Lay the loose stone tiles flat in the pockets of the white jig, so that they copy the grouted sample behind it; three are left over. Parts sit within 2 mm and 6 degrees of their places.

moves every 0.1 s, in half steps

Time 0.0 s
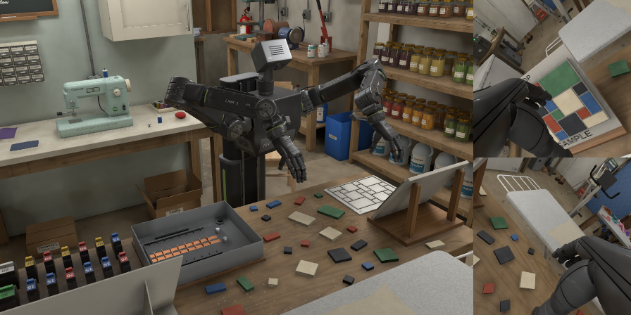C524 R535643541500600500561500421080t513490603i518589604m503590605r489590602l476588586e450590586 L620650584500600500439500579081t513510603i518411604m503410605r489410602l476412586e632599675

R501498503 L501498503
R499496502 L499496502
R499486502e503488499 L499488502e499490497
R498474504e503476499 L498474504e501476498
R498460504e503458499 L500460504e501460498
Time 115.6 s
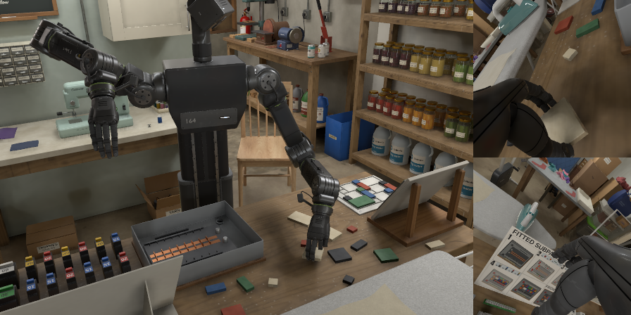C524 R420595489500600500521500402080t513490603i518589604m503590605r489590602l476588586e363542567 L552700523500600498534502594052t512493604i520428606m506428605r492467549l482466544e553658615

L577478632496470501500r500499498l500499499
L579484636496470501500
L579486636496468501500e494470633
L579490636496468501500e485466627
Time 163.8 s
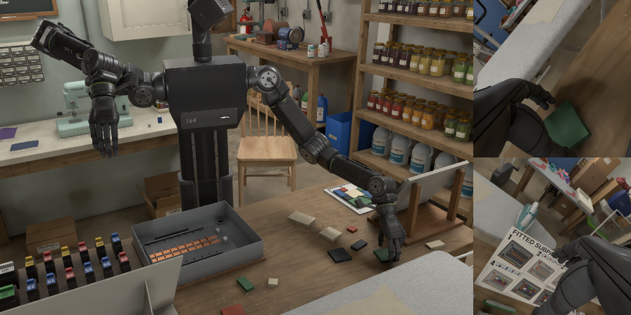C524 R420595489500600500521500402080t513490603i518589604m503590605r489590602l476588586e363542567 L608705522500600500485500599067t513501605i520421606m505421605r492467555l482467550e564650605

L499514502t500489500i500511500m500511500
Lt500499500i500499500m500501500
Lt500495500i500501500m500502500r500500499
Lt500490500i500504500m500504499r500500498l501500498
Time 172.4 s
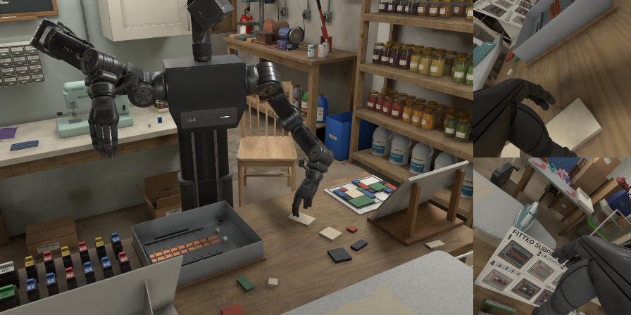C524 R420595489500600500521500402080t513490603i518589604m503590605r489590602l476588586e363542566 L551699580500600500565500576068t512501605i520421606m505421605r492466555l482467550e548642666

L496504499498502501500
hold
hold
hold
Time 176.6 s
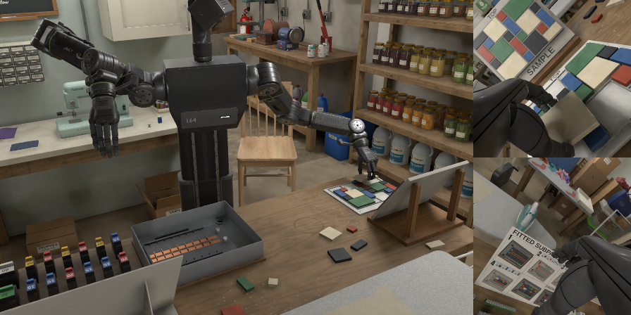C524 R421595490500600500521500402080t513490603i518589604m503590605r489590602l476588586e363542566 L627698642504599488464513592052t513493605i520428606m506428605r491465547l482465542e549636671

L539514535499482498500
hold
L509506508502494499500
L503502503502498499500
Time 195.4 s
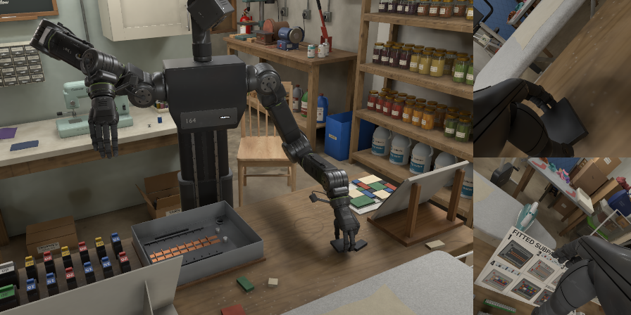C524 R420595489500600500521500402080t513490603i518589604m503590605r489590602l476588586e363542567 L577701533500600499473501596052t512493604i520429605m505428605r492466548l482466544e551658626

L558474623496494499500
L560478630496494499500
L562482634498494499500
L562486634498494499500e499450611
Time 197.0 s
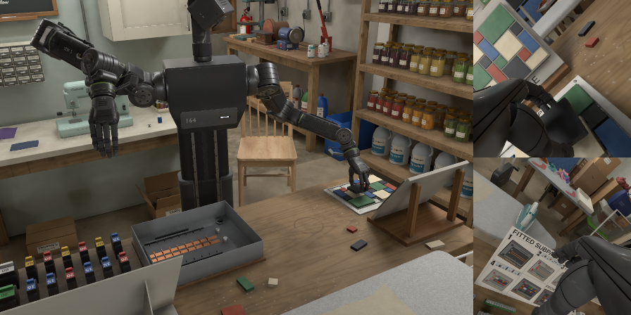C524 R420595489500600500521500402080t513490603i518589604m503590605r489590602l476588586e363542566 L610697617504599490460511591052t512493604i520429605m505428605r492466548l482466544e540635676

L512512630497494497500
L497514607498494499500
L487514577
L481512549
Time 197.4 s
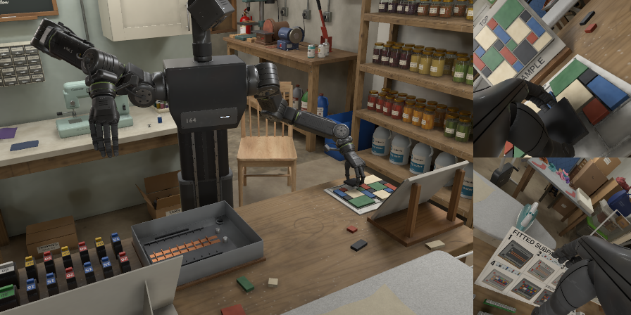C524 R420595490500600500521500402080t513490603i518589604m503590605r489590602l476588586e363542566 L610699633505599488457513590052t513493605i520429605m505429605r492465547l482465543e534634678

L484508525
Lr500499500
hold
hold
hold
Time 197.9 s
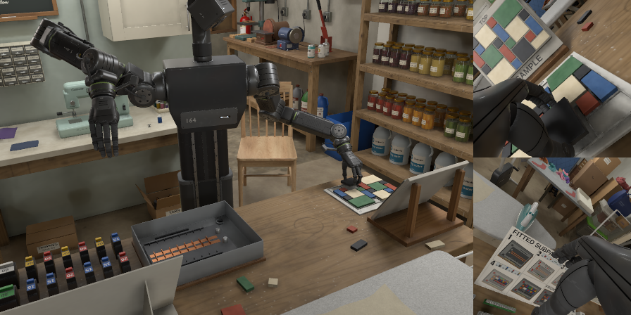C524 R420595490500600500521500402080t513490603i518589604m503590605r489590602l476588586e363542566 L609700635505599488457513589052t513493605i520429605m505429605r492464547l482465543e532634679

hold
hold
L499500498
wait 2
L498506501499500498500
L496514501
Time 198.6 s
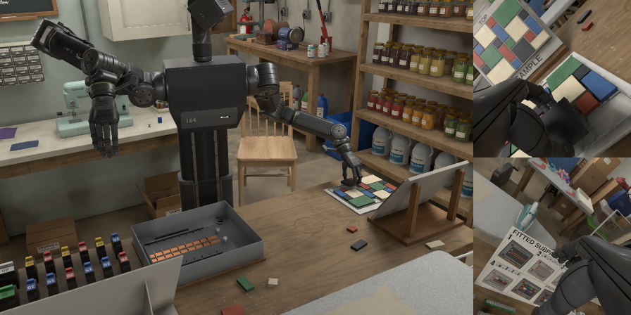C524 R420595490500600500521500402080t513490603i518589604m503590605r489590602l476588586e363542566 L609700635505599488457513589052t513493605i520429605m505429605r492464547l482465543e532635679

L496518501
L498518501
hold
L501508502500498500500t500488499i499506499m500505499
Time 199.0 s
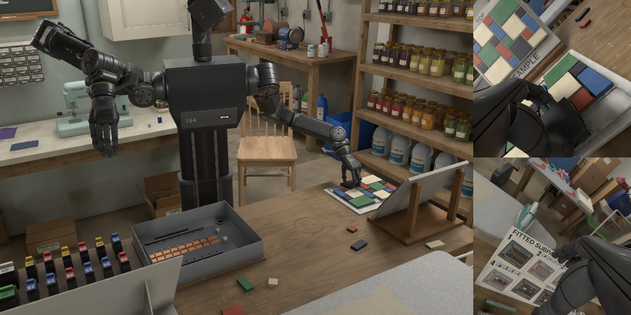C524 R420595490500600500521500402080t513490603i518589604m503590605r489590602l476588586e363542566 L608703635506599488457513589052t513493605i520429605m505429605r492464547l482465543e531636677

L501504502t500496500i500502500m500502500
Lt500501500i500499500m500499500
L498500501t500501500i500499500m500499500
L498500501t500502500i500498500m500498500
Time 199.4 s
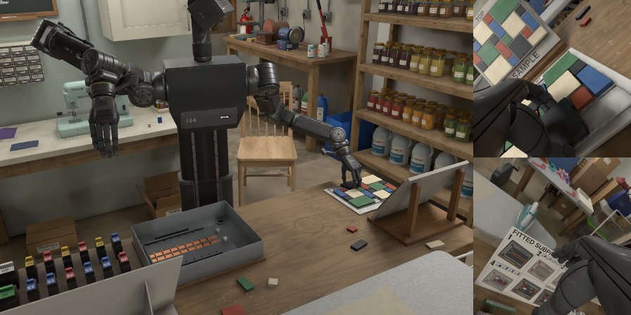C524 R420595490500600500521500402080t513490603i518589604m503590605r489590602l476588586e363542566 L609704635506599488457513589055t513495604i520427605m505428605r492464547l482465543e531637677

Lt500502500i500497500m500497500
Lt500503500i500497500m500496500r500500501l500500502
Li500498500r500502505l500501503
Ll501502505
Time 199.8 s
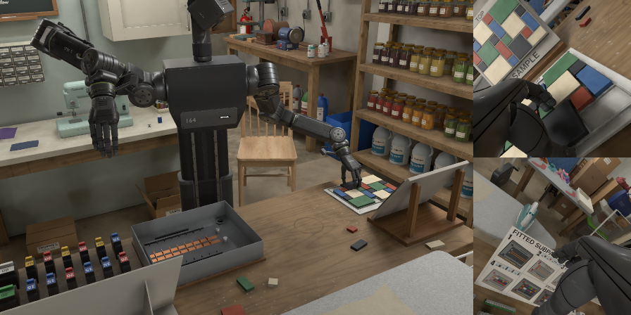C524 R420595490500600500521500402080t513490603i518589604m503590605r489590602l476588586e363542566 L608704635506599488457513589061t513498604i520424605m505424605r492465549l482466544e531637677

Li500499500r500501503
Lr500500502l500500503
Lr500500502l500500501
Ll500500502
Lr500500502
hold
L500498500
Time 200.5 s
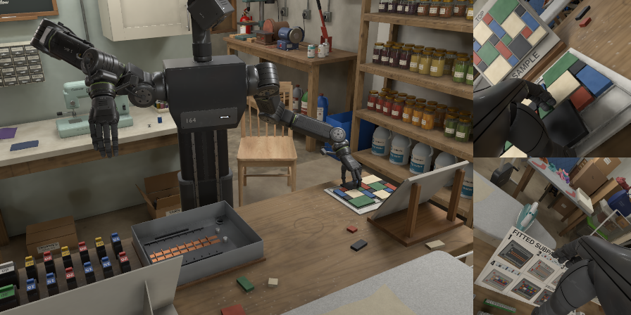C524 R420595490500600500521500402080t513490603i518589604m503590605r489590602l476588586e363542566 L608704635506599488457513589062t513498604i520424605m505423605r492466555l482467550e531637677

L500488500
L499474496
L493462477500498500500
L486456452502496501500t500497500i500503500m500503500e491488511
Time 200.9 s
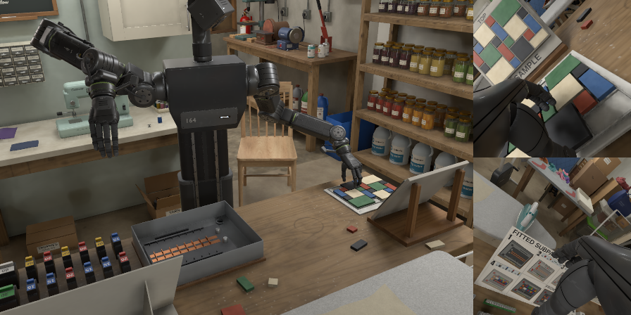C524 R420595490500600500521500402080t513490603i518589604m503590605r489590602l476588586e363542566 L608701634506599488456513589062t513498604i520424605m505423605r492466555l482467550e531635678

L478460415503492503500t500491500i500508500m500508500e493494506
L471466384505490503500t500498500i500501500m500502500e501506496
L465474362505488503500t500494500i500503500m500503500l500500499e507522481
L462482353505488503500t500499500i500502500m500502500l501500500e508540464
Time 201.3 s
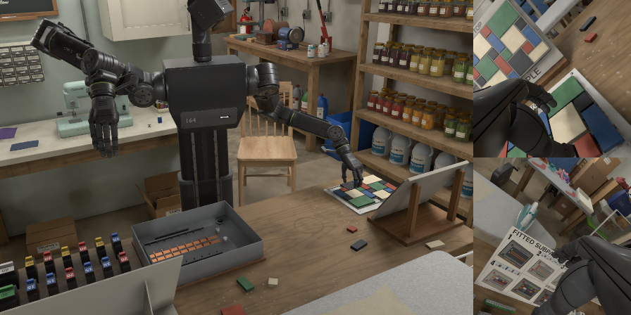C524 R420595490500600500521500402080t513490603i518589604m503590605r489590602l476588586e363542566 L604695619505600492452510587053t513493605i520428605m505428605r492466555l482467550e531635678

L461488351505488503500t500496500i500505500m500505500e509560445
L463492348505486503500t500496500i500505500m500505500l500500501e508574425
L463496350505486503500t500496500i500505500m500505500e505580409
L465500350505484503500t500498500i500501500m500501500
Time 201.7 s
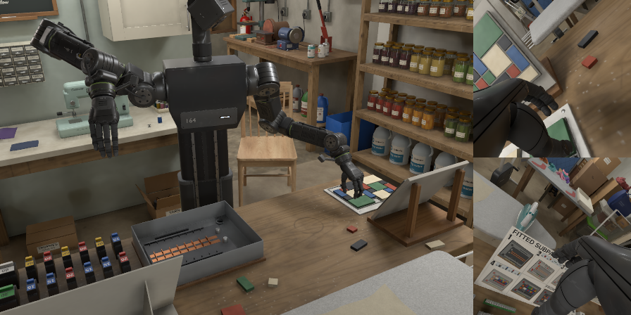C524 R420595489500600500521500402080t513490603i518589604m503590605r489590602l476588586e363542566 L598694596503600495446506584042t513488605i520434605m505434605r492466555l482467550e532646668

L463506350505486503500t500493499i500504499m500504499r500500499l500500499e516570396
L464512352505486503500t499500500i500501500m500501500r500500501l500500499e525558397
L468516368505488503500t500495500i500504500m500504500r499500500
L472520387505490503500t500501500i500499500m500499500r500500501
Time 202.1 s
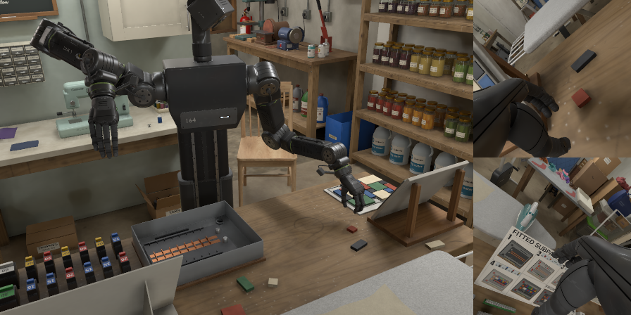C524 R420595489500600500521500402080t513490603i518589604m503590605r489590602l476588586e363542566 L593696573502600498440502580036t513485604i520436605m505436605r492466555l482467550e535656652

L479522421t500501500i500499500m500499500l500500501
L485520448501496502500
L492514473
hold
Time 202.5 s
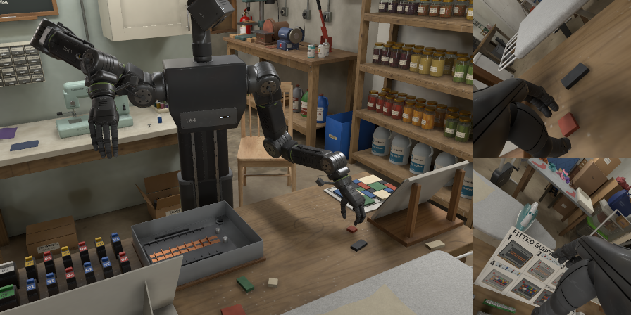C524 R420595489500600500521500402080t513490603i518589604m503590605r489590602l476588586e363542566 L590700562500600500437500578038t512486604i520436605m505436605r492466556l482467550e535660643

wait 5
L501500504
hold
hold
hold
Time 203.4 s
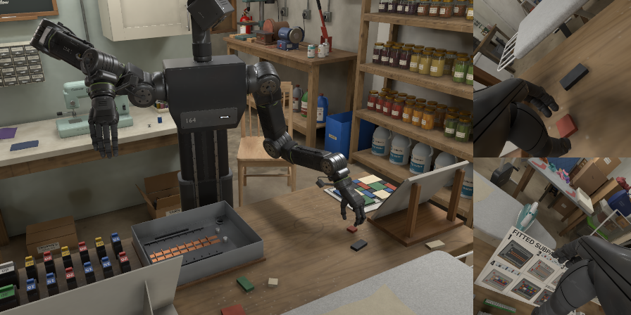C524 R420595489500600500521500402080t513490603i518589604m503590605r489590602l476588586e363542566 L590700561500600500437500578038t512486604i520436605m505436605r492466556l482467550e535660642

L506510498502504499500
L510520493502508499500
L510528493
L507530496
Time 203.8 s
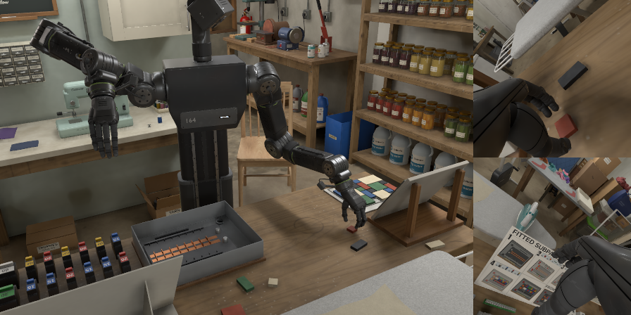C524 R420595489500600500521500402080t513490603i518589604m503590605r489590602l476588586e363542566 L591703561500600501440500580038t512486604i520436605m505436605r492466556l482467550e537660641

L502526499
L500520500t500497500i500503500m500503500
L501514502t500492500i500508500m500508500
L501508502t500496500i500504500m500504500
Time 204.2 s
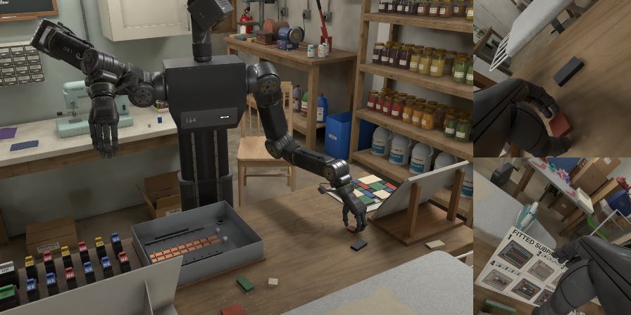C524 R420595489500600500521500402080t513490603i518589604m503590605r489590602l476588586e363542566 L592706560501600501440500580032t513483604i520439605m505439605r492466556l482467550e537660641

Lt500494499i500502499m500502499r500500499l501500499
Lt500499500i500502500m500502500r499500500
Lt500497500i500504500m500504500
Lt500502500
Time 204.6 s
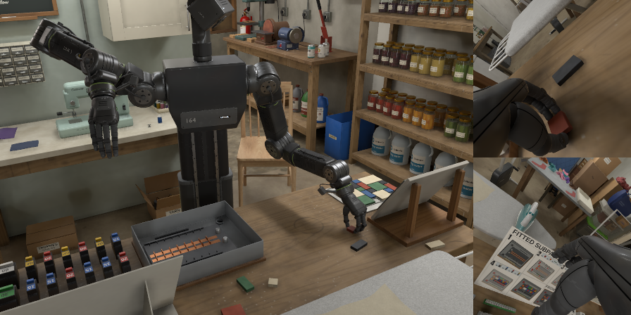C524 R420595489500600500521500402080t513490603i518589604m503590605r489590602l476588586e363542566 L592707560501600500440500580025t513480604i520442605m505442605r491466555l482467550e537660641

Lt500498500i499500500m500500499
Lt501492498i499501499m500501499r500500499l500500499
Lt501486497i499503499m500503499r501500497l500500498
L497492503t501487497i500505499m500505499
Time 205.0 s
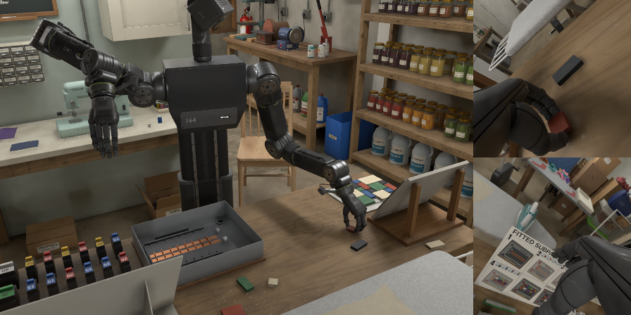C524 R420595489500600500521500402080t513490603i518589604m503590605r489590602l476588586e363542566 L592707560501600501440500580023t513478604i520442605m505442605r491466554l482467549e536660641

L492482509i500506499m500507498r500500498l501500498
L479476523502502501500i499507498r500500498l501499498
L467472543503504503500r500500498
L463470573506508505500r500500498l500500498
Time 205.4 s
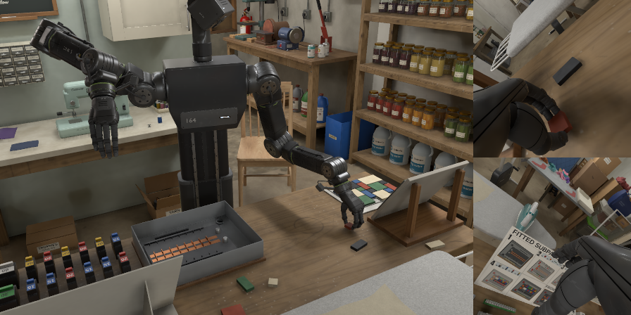C524 R420595489500600500521500402080t513490603i518589604m503590605r489590602l476588586e363542566 L589704563500600501441499581022t513478604i520443605m506443605r492466552l483466546e535659644

L472466599508510506500
L503466613509510508500t501488497i500506499r500500498l500500498
L538468618510510507500
L571476611510510507500
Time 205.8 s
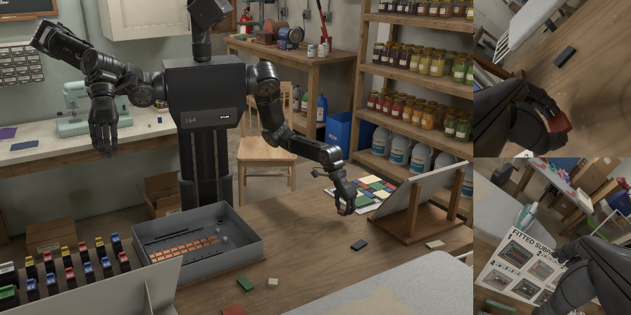C524 R420595489500600500521500402080t513490603i518589604m503590605r489590602l476588586e363542566 L588699579497600505445494583022t513478604i520443605m506443605r492467549l482466544e535653658

L595480600510512507500r500499498l500499499
L609486589510512507500
L617490583510510505500
L622496575512510505500
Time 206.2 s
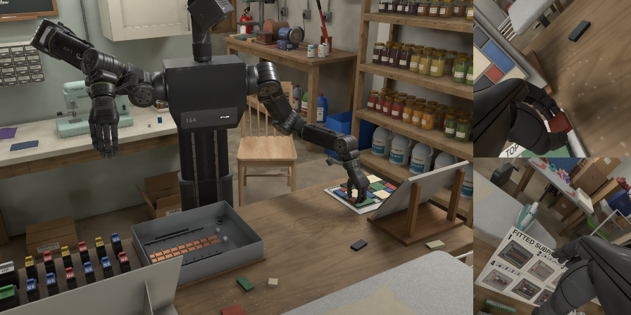C524 R420595489500600500521500402080t513490603i518589604m503590605r489590602l476588586e363542566 L603697594493599511451487586022t513478604i520443605m506443605r492466548l482466543e547643665

L622500569512510505500r499499499l500499499
L612506557509508504500
L596510545507508502500
L570514532506506500500
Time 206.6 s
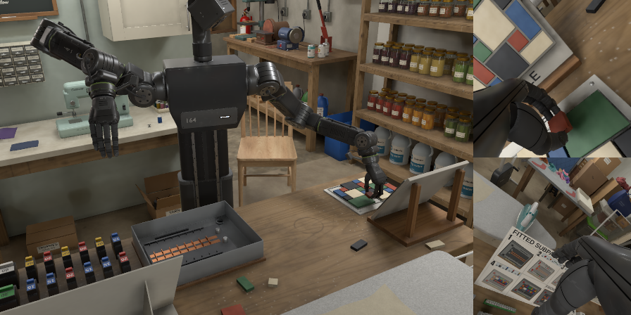C524 R421595489500600500521500402080t513490603i518589604m503590605r489590602l476588586e363542566 L621698604491598517455481587022t513478604i520443605m506443605r491465547l482465542e559637663

L545514520
L524510512
L510506505502500499500
hold
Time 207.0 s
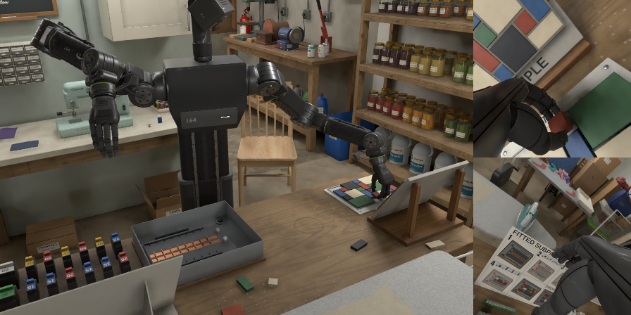C524 R421595489500600500521500402080t513490603i518589604m503590605r489590602l476588586e363542566 L627700606491598519457479588022t513478604i520443605m506443605r491465547l482465542e563637660

L499500502
L499498502
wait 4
L496498501
hold
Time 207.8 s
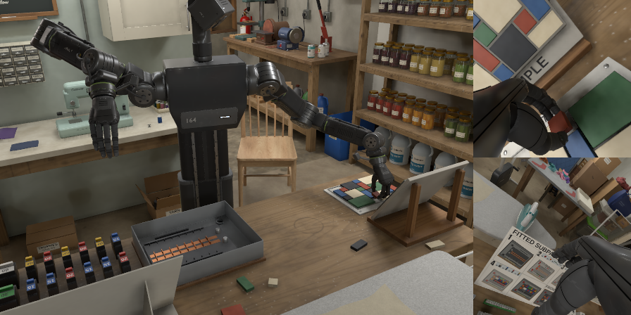C524 R421595489500600500521500402080t513490603i518589604m503590605r489590602l476588586e363542566 L627700606491598519457479588022t513478604i520443605m506443605r491465547l482465542e563636660

hold
hold
L501502498498500501500
L503506495
L505510494
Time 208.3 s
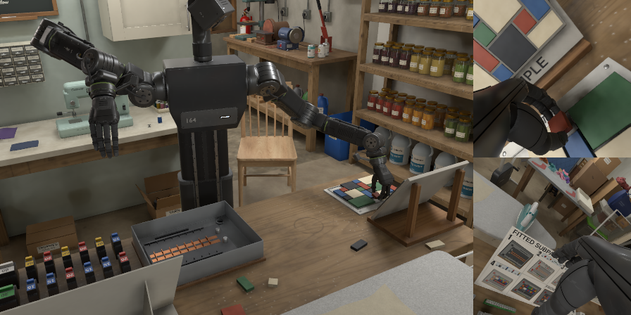C524 R420595489500600500521500402080t513490603i518589604m503590605r489590602l476588586e363542566 L627700606491598519457479588022t513478604i520443605m506443605r491465547l482465542e563637660

L501512498
L499514498
L498514501
L498512501
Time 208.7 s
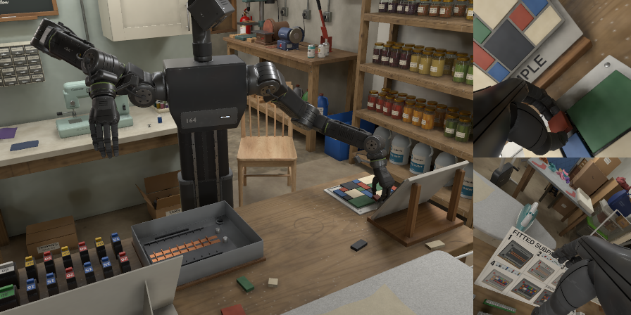C524 R421595489500600500521500402080t513490603i518589604m503590605r489590602l476588586e363542566 L627703605491598519457479588022t513478604i520443605m506443605r491465547l482465542e563638658

Lt500491498i499504499m499505499r500499500
L498504501t500497500i500501500m500502500
Lt500501500i500499500m500499500r500501500
Lt500501500i500499500r500501500
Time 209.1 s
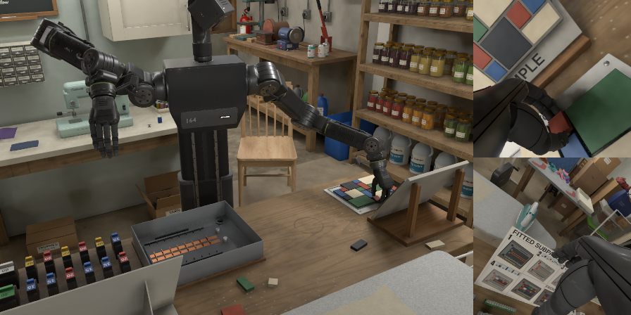C524 R421595489500600500521500402080t513490603i518589604m503590605r489590602l476588586e363542566 L627704605491598519457479588025t512479605i520442605m506442605r491465547l482465542e563638658

Lt500501500i500498500m500498500
Lt500502500i500497500m500497500
Lt500502500
Lt500502500i500499500r500500501l500501501
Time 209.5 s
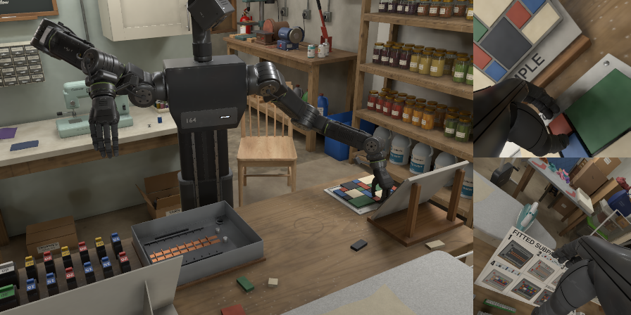C524 R421595489500600500521500402080t513490603i518589604m503590605r489590602l476588586e363542566 L627704605491598519457479588030t512481604i520439605m506439605r491465547l482465542e563638658

Lt500502500r500501503l501502502
Lr500499504l500501503
Li500499500r500501505l501502504
Ll500501504
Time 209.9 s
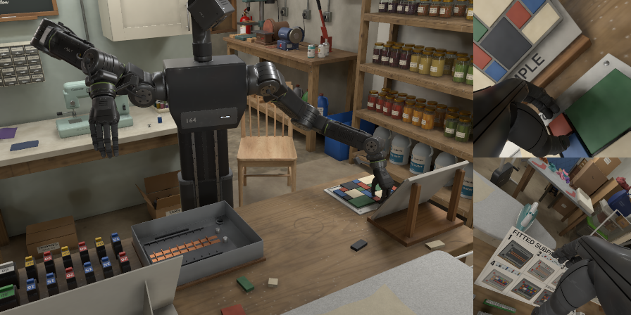C524 R421595489500600500521500402080t513490603i518589604m503590605r489590602l476588586e363542566 L627704605491598519457479588031t512483604i520439605m506439605r492466552l482467546e563638658

Lr500500502
Lr500500502l500500502
hold
Lr500500502l501500502
hold
L501498502l500500501
L499488502
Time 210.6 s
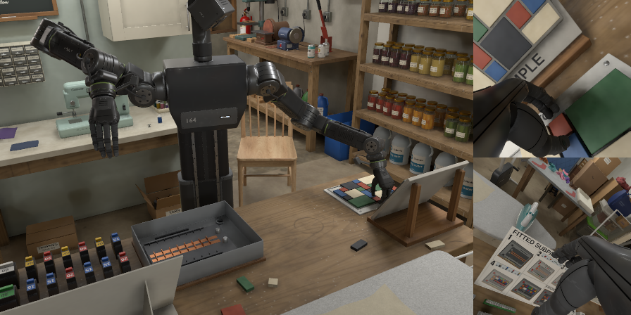C524 R421595489500600500521500402080t513490603i518589604m503590605r489590602l476588586e363542566 L627704605491598519457479588032t512483604i520438605m506439605r492466555l482467550e563638658

L494476502
L472466504498500499500
L444462500496498499500t500503500i500498500m500497500
L413462479493494498500i500497500e441512540
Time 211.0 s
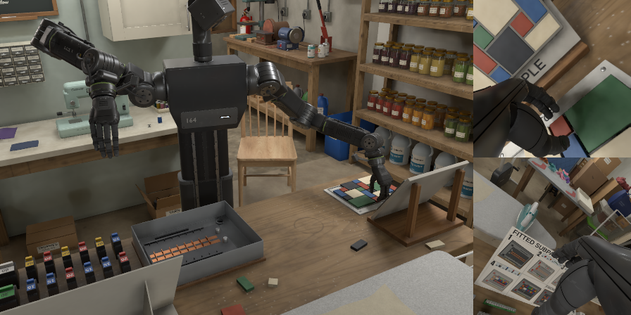C524 R421595489500600500521500402080t513490603i518589604m503590605r489590602l476588586e363542566 L624700605492598518457480588033t512483604i520438605m506438605r492466555l482467550e561637661

L392464452493492498500e434522530
L389470424491490496500
L393478402491490496500
L400486385491490496500
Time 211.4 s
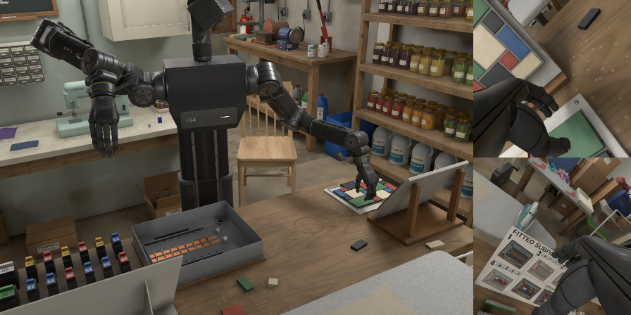C524 R420595490500600500521500402080t513490603i518589604m503590605r489590602l476588586e363542566 L608695596493599514452485586037t512485604i520435605m506436605r492466555l482467550e551641664

L408490377490490495500
L417494370490488495500
L424498366488488495500
L433502361488490495500
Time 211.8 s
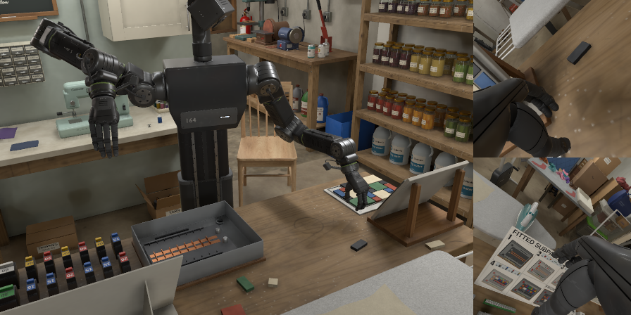C524 R420595489500600500521500402080t513490603i518589604m503590605r489590602l476588586e363542566 L595694576495599509447490584037t512485604i520435605m506436605r492466555l482467550e547650655

L443506358490490495500
L456510354490490495500
L471516356490490495500
L492518371490492495500
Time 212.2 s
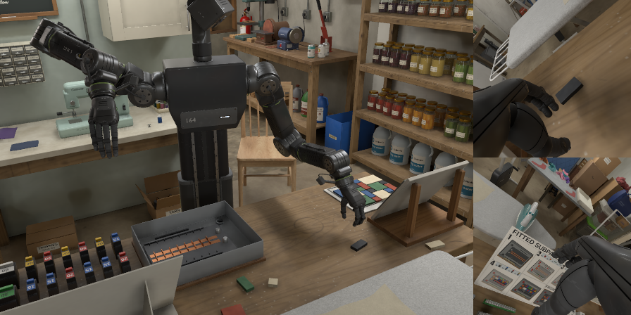C524 R420595489500600500521500402080t513490603i518589604m503590605r489590602l476588586e363542566 L587696553497600504442496581037t512485604i520435605m506436605r492466555l482467550e545658638

L509522393492492494500
L522518423
L524516454495496497500
L519510478
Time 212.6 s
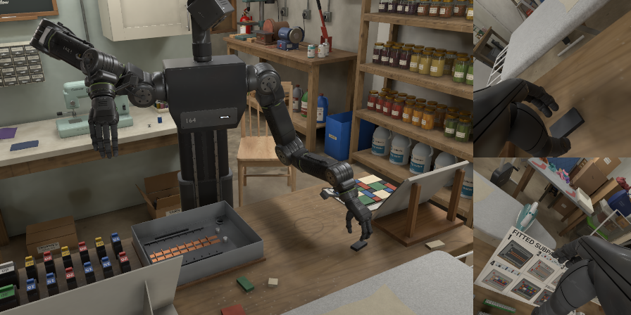C524 R420595489500600500521500402080t513490603i518589604m503590605r489590602l476588586e363542567 L589699538500600501439499579037t512485604i520435605m506436605r492466555l482467550e545661625

hold
hold
L502500499
hold
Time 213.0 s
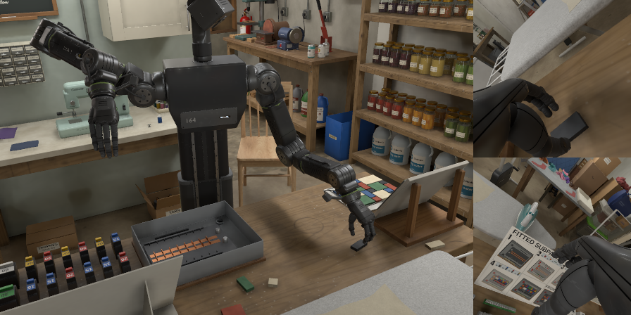C524 R420595489500600500521500402080t513490603i518589604m503590605r489590602l476588586e363542567 L591700537500600500438500579037t512485604i520435605m506436605r492466555l482467550e546661624

hold
L503516503500498500500
L503532503502496499500
L503540503
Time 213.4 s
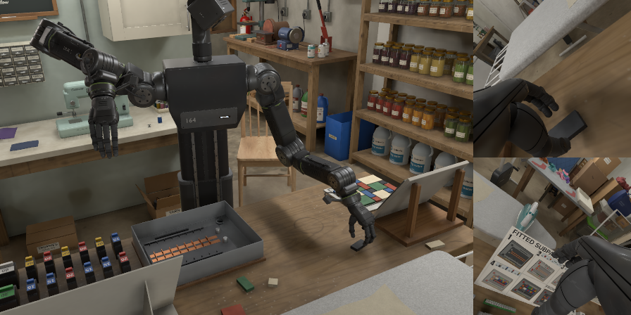C524 R420595489500600500521500402080t513490603i518589604m503590605r489590602l476588586e363542567 L591703537500600500438500578037t512485604i520435605m506436605r492466555l482467550e545661623

L503536503t500496500i500503500m500503500
L501524502t500491500i500508500m500509500
L501514502t500496500i500505500m500504500
Lt501494499m499503499r500500499l500500499
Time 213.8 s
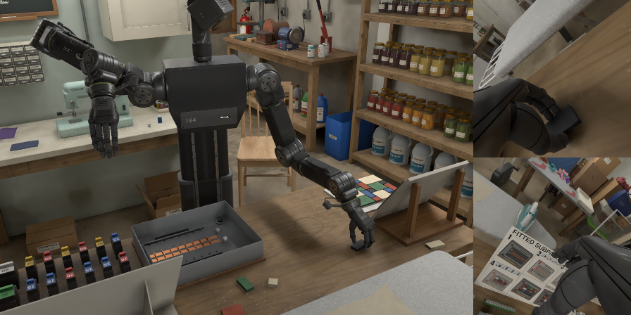C524 R420595489500600500521500402080t513490603i518589604m503590605r489590602l476588586e363542567 L591707537500600500437500578026t512480605i520441605m506441605r492466555l482467550e544661623

Lt501489497i499504499m499504498r500500497l501500498
Lt501486497i499506499m500506498
Lt501488497m500506498l501499498
Lm500507498r500500498l501500498
Li499506498r500500498
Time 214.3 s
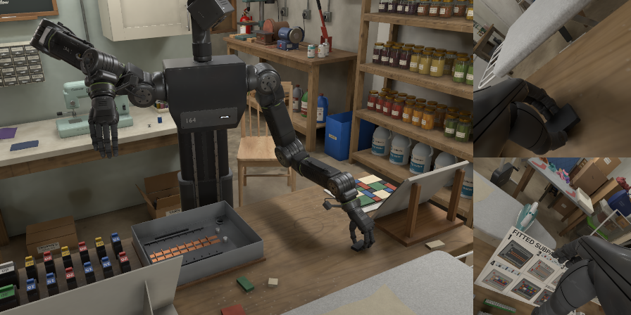C524 R420595489500600500521500402080t513490603i518589604m503590605r489590602l476588586e363542567 L591707537500600500437500578022t513477604i520442605m505442605r492466552l483467547e544661623

L499498502r500500498l500500498
L497490505r500500498l500500498
L492484509
L476480524501502502500r500500498l500500498
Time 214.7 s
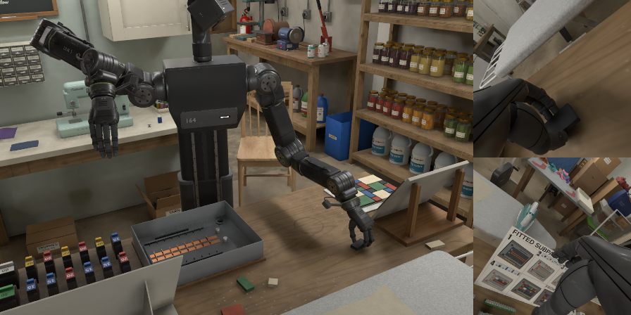C524 R420595489500600500521500402080t513490603i518589604m503590605r489590602l476588586e363542567 L591706537500600501437500578022t513477604i519442605m505442605r492466550l482467545e544661623

L458480543501504502500
L444478572503506503500
L439476599506506505500
L456474621506508505500t500488497i500505499r500499499l500499499
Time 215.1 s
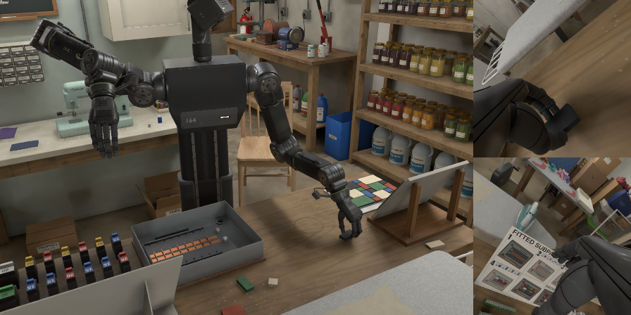C524 R420595489500600500521500402080t513490603i518589604m503590605r489590602l476588586e363542567 L582702548499600502439498579022t513477604i519442605m505442605r492466548l482467544e540661633

L480474635506508505500
L515476637506508505500
L544478633508508506500
L569482626508508506500r499499499l500499500
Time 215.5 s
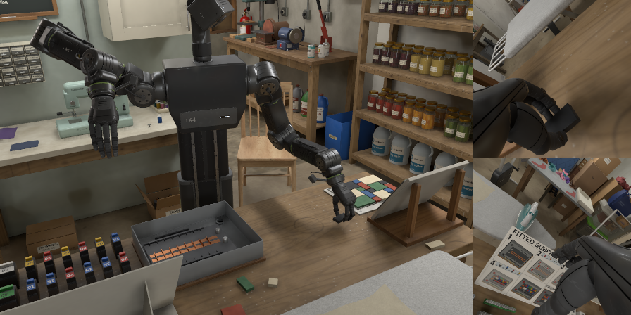C524 R420595489500600500521500402080t513490603i518589604m503590605r489590602l476588586e363542566 L584699569497600505443494582022t512477604i520442605m505442605r492465548l482466543e540655652

L588484618507508504500
L598486609507508504500e551438562
L607488603507508504500
L613490596506508505500
